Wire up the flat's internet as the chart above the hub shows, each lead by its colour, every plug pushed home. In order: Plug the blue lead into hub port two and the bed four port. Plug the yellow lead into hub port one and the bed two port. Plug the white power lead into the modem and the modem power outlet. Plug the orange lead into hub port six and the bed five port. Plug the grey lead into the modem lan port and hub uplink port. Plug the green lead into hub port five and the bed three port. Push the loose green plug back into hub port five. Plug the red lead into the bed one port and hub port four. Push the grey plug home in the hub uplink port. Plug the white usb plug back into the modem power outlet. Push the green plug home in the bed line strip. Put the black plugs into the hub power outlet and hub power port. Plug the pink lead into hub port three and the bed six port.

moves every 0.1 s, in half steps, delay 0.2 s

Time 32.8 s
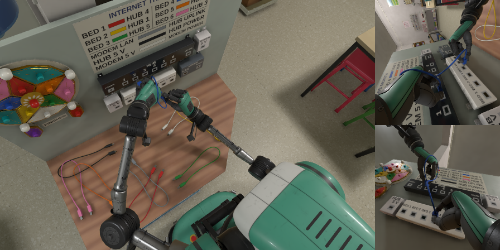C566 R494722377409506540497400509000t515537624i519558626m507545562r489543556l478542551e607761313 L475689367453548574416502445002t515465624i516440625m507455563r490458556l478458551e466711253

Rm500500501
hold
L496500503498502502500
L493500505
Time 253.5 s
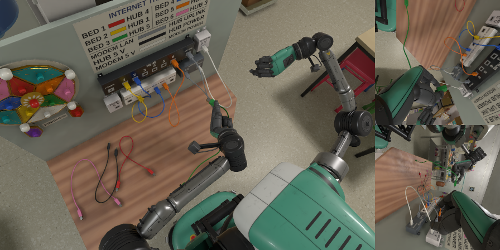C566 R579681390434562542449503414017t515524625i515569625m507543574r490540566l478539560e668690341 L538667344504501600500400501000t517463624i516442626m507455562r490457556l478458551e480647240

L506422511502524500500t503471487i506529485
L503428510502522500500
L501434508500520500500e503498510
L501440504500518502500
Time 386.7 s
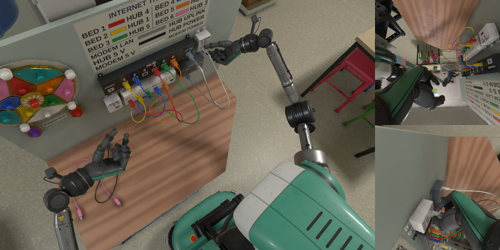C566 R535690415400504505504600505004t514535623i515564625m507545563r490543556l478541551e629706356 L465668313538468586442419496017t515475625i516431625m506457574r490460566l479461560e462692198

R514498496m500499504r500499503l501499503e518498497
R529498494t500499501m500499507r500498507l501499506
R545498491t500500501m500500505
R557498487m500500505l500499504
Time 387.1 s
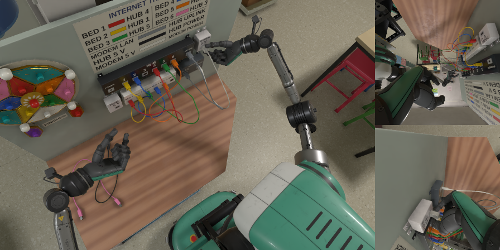C566 R538690415400504505504600506011t515529624i515565626m507543569r490541561l478540555e633706355 L465668313538468586442419496017t515475625i516431625m506457574r490460566l479461560e462692198

R566496484r500500502l500500502
R574496483
R580496482
R574502483
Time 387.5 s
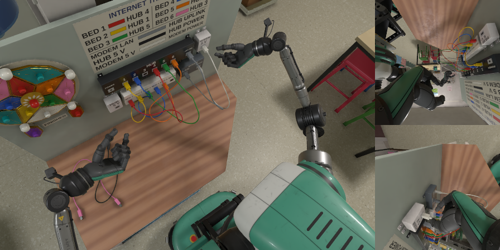C566 R551689412400504505504600505010t515529625i515565626m507543573r491540565l478539559e644707353 L465668313538468586442419496017t515475625i516431625m506457574r490460566l479461560e462692198

R535524491495498505500m500500501
R494548499489494510500
R473572506486490514500
R473584508487488520500
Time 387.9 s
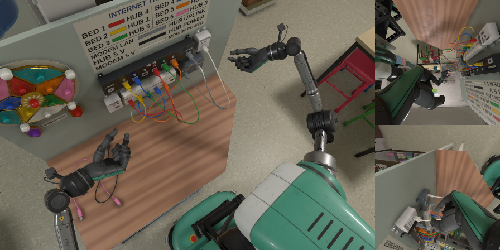C566 R559694409400501504501600502010t515529625i515565626m507543574r491540566l478539559e652710349 L465668313538468586442419495017t515475625i516431625m506457574r490460566l479461560e462692198

R477590506489490524500e498546488
R481592505489492524500
R478590501491494524500
R471588496491496524500t500503500i500497500
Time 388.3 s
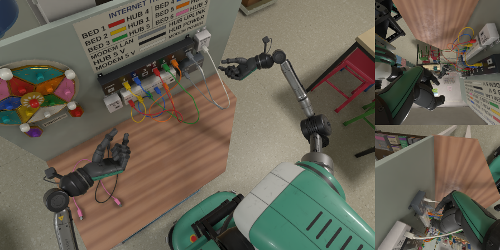C566 R554712410401485497485599493010t515529625i515565626m507543574r491540566l478539559e651720347 L465668313538468586442419496017t515475625i516431625m506457574r490460566l479461560e462692198

R465586493493500523500t500505499i500495499
R458582488493502521500t502519494i503481494m500500498r499500498l501500499
R449572481491500522500t500503499i500497499m499500500r499500500l501500500
R438562475491496522500t501514495i502487495m500500498r500500499l500500499
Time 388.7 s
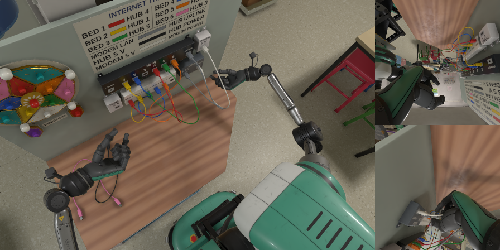C566 R547729409405469497469594487000t516536623i516558624m507543574r490540565l479539559e647732343 L465668313538468586442419496017t515475625i516431625m506457574r490460566l479461560e462692198

R429546470493492521500t499493503i499507503m500500501r500500501l500500501
R422530465495490523500t500504499i500496499m500500499r500501500l500500499
R419520462495490521500t499493503i499507503m500500501r500500501l500500501
R419514460497490521500
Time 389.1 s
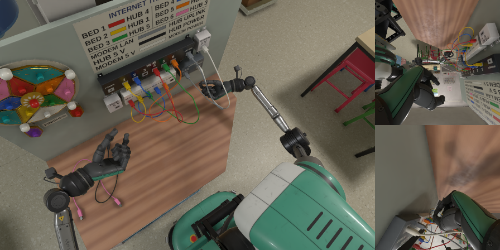C566 R533739403412453494455587481000t515539623i516555624m506543573r490540565l479539559e635742340 L465668313538468586442419496017t515475625i516431625m506457574r490460566l479461560e462692198

R421510457499490518500i499506502
R420508455499490518500t500497500
R422504453499492518500
R422500451499494518500e443510482
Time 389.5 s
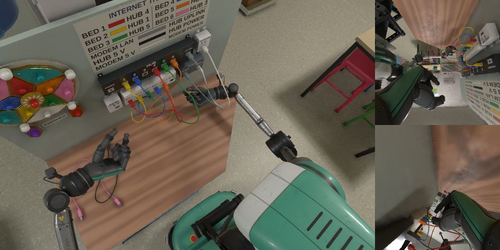C566 R516741394420441488445580475002t515534625i516560626m507543574r490540566l478539560e620746337 L465668313538468586442419496017t515475625i516431625m506457574r490460566l479461560e462692198

R424494451497496521500e442508480
R426488451495498523500e440506477
R428480452494498525500
R433474456490500526500
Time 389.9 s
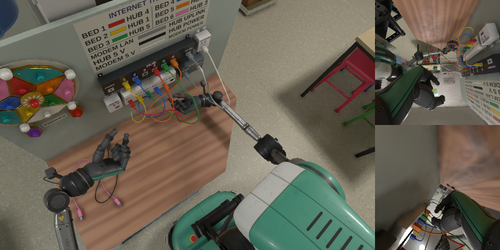C566 R501740383431429487434569472003t515533624i516560626m507543574r490540566l478539560e607748333 L465668313538468586442419496017t515475625i516431625m506457574r490460566l479461560e462692198

R442470462488502526500
R451468471488504526500
R465468481487506524500
R474472490487506520500
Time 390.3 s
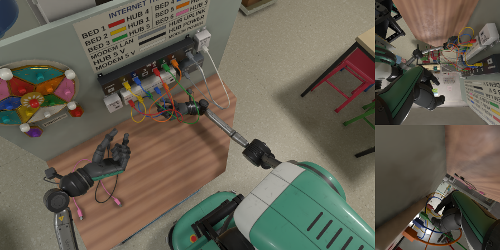C566 R488733376446416494422553468003t515533624i516560626m507543574r490540566l478539560e594747327 L465668313538468586442419496017t515475625i516431625m506457574r490460566l479461560e462692198

R483478494488504516500e478494491
R488482498492504513500e486492498
R494492501495504507500
hold
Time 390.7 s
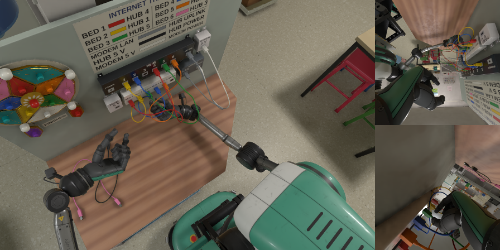C566 R484728375457410502415540467003t515533624i516560626m507543574r490540566l478539560e589746324 L465668313538468586442419496017t515475625i516431625m506457574r490460566l479461560e462692198

hold
R502498498
hold
hold
R498492498
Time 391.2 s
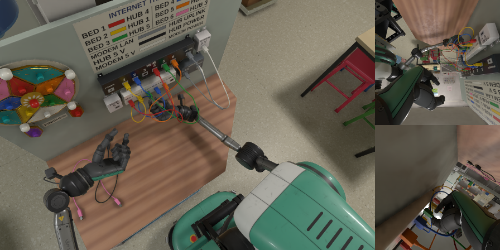C566 R484728375458409504414539467003t515533624i516560626m507543574r490540566l478539560e589746324 L465668313538468586442419496017t515475625i516431625m506457574r490460566l479461560e462692198

R498486498
R495482497e505496507
R497484496t500502500i500497500e507498509
R498486498t500504500i500495500e503498508
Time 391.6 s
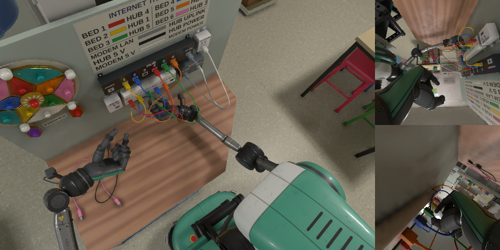C566 R484726374458409503414539467003t515533624i516560626m507543574r490540566l478539560e589746324 L465668313538468586442419496017t515475625i516431625m506457574r490460566l479461560e462692198

Rt500504500i501494500e499498504
R497498505t500504500i501493499
R497498507t500504500i501493499
R495498509t501500500i501492499e494488513
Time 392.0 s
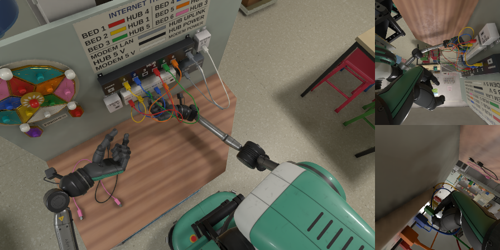C566 R483724374458409503414539467000t515536624i516557626m507543574r490540566l478539560e590745325 L465668313538468586442419496017t515475625i516431625m506457574r490460566l479461560e462692198

R494498513i501492498e494486515
R494498515i502491498e490484514
R496498517t502519494i503481493m500500499r500500499l501500499e489486508
R498496516498502500500t505536484i507467482m500500497r500500497l501500497e491488507
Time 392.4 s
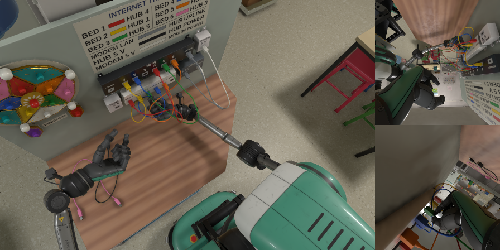C566 R482724374458409502414539467000t514534625i516553626m507543574r490540566l478539560e588743327 L465668312538467586442419495017t515475625i516431625m506457574r490460566l479461560e462692197

Rt507546473i509457469e493492507
R496498525i506458469m500500497r500500497
Rm500500497r500500497l501500498
Ri510457470m500500497l501500498
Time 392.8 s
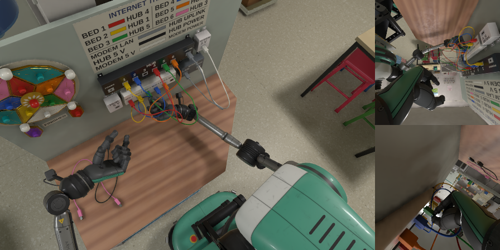C566 R482724374458409502414539466000t514538624i517552626m507544571r490540563l479539557e588742327 L465667312538467586442419495017t515475625i516431625m506457574r490460566l479461560e462692197

Rm500500497r500500497l500500498
Rt508542475m500500497r500500497l500500498
hold
Rm500500497r500501498l500501498
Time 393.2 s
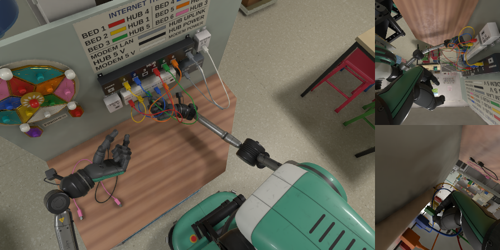C566 R482724374458409502414539466000t514539624i516553626m507544568r490540560l479539555e588742327 L465667312538467586442419495017t515475625i516431625m506457574r490460566l479461560e462692198

hold
hold
R500502510m500501498r499501499l500501499
R503502506t507541476i510457471
R503500506t505531484i507466480m500500501r500500501l500500501
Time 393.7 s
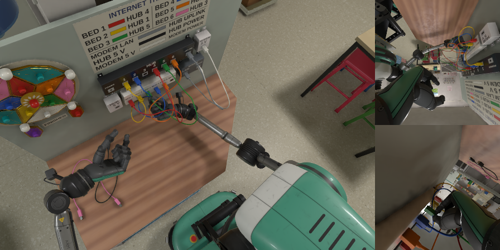C566 R482724374458409502414539466000t514540624i516553626m507544564r490541558l479540552e589743327 L465667312538467586442419495017t515475625i516431625m506457574r490460566l479461560e462692197

Rt502509496i502488494m500499507l501498503
R501502506t501494501i499506499m500498508r500499506l500499505
Rt501491501i499508499l500499503
Rt501491501i499508499m500500502l500500502
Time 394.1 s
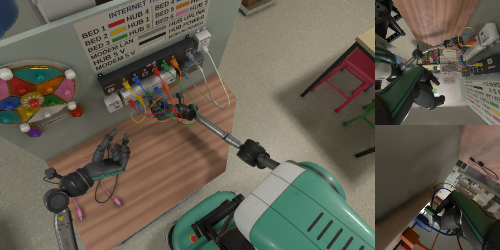C566 R483723374458409503414539467000t514539623i516555626m507543567r490541559l479540554e590744327 L465668313538467586442419495017t515475625i516431625m506457574r490460566l479461560e462692198

Ri499507500m500500502r500500502l500500502
Rt500499500i499506500m500500502r500500502
R500502502500500500500i500503500m500500502r500500502
R504504497m500501502r500500502l501500501
